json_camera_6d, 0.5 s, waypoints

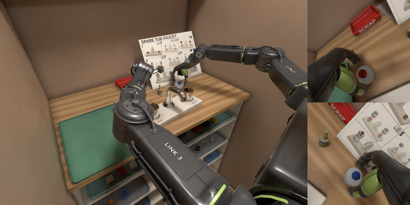R 155 -127 982, 2 82 57, -76 -35 54, 68, tips 15 5 124, 23 88 126, 6 89 126, -10 40 66, -22 39 59. L -88 -10 812, 2 83 56, 62 43 -66, 68, tips 15 -5 124, 24 -88 126, 6 -89 125, -10 -40 66, -21 -39 59. Base. Camera 505, -1 -82 -57
{"right": {"position": [0.155, -0.127, 0.982], "rotation": [-0.648, 0.443, -0.620, -0.761, -0.353, 0.544], "gripper": 0.068, "thumb": [0.015, 0.005, 0.124], "index": [0.023, 0.088, 0.126], "middle": [0.006, 0.089, 0.126], "ring": [-0.010, 0.040, 0.066], "little": [-0.022, 0.039, 0.059]}, "left": {"position": [-0.088, -0.010, 0.812], "rotation": [0.787, -0.359, 0.502, 0.617, 0.431, -0.658], "gripper": 0.068, "thumb": [0.015, -0.005, 0.124], "index": [0.024, -0.088, 0.126], "middle": [0.006, -0.089, 0.125], "ring": [-0.010, -0.040, 0.066], "little": [-0.021, -0.039, 0.059]}, "base": [0.000, 0.000, 0.000]}

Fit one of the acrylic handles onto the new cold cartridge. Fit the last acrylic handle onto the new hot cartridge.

{"right": {"position": [0.156, -0.107, 0.995], "rotation": [-0.649, 0.443, -0.619, -0.761, -0.354, 0.544], "gripper": 0.068, "thumb": [0.015, 0.005, 0.124], "index": [0.023, 0.089, 0.126], "middle": [0.006, 0.089, 0.126], "ring": [-0.010, 0.041, 0.066], "little": [-0.021, 0.039, 0.059]}, "left": {"position": [-0.088, 0.010, 0.826], "rotation": [0.787, -0.359, 0.502, 0.617, 0.431, -0.659], "gripper": 0.069, "thumb": [0.016, -0.005, 0.124], "index": [0.024, -0.088, 0.126], "middle": [0.006, -0.089, 0.125], "ring": [-0.010, -0.040, 0.065], "little": [-0.022, -0.040, 0.059]}, "base": [0.000, 0.000, 0.000]}
